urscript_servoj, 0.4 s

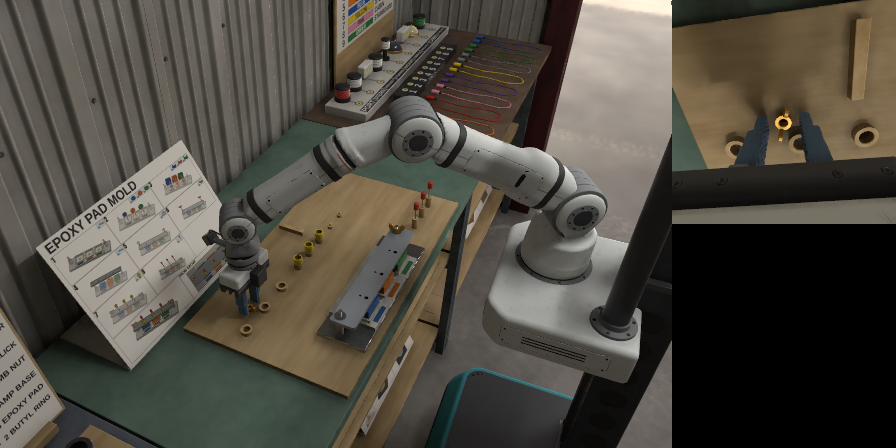R joints -32 55 69 0 57 36, 637 356 32, -1 0 -100, -8 -100 0, 31. Torso joints 512. Base. Camera 96 1122 986, 31 -71 -63, -92 -40 0
servoj([-0.5504, 0.9628, 1.1968, 0.0083, 0.9878, 0.6306])
rq_move(182)
set_torso([0.512])
set_base([0.000, 0.000, 0.0000])

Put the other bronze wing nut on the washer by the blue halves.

servoj([-0.5505, 0.9710, 1.1976, 0.0082, 0.9782, 0.6302])
